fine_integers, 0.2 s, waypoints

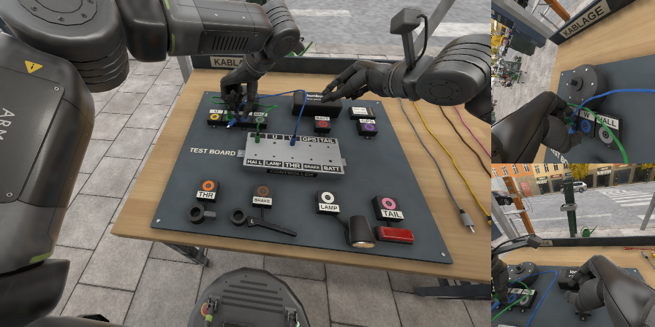R 573 -132 130, 12 66 -74, 98 -17 0, 2, tips 15 34 125, 16 59 126, 6 44 74, -10 40 66, -21 39 59. L 575 83 60, -32 6 -95, -65 -73 18, 12, tips 15 -28 124, 15 -66 126, 6 -43 74, -10 -40 66, -21 -39 60. Base. Camera 150 8 418, 56 9 -82, 12 -99 -2
57288,-13222,12965,-19667,-16532,-7557,208,1529,3408,12462,1608,5880,12565,625,4354,7418,-985,4002,6594,-2117,3887,5934,57548,8338,5953,28226,-11167,-5003,1228,1468,-2752,12410,1541,-6641,12564,650,-4317,7423,-1001,-4010,6628,-2138,-3937,5982,0,0,0

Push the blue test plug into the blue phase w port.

57291,-13191,12945,-19645,-16639,-7382,213,1537,3383,12468,1602,5913,12572,595,4349,7461,-1022,4012,6653,-2090,3892,5932,57519,8421,5956,28221,-11211,-4984,1222,1492,-2827,12411,1443,-6633,12563,643,-4303,7412,-1007,-4007,6638,-2113,-3914,6038,57,-54,-3
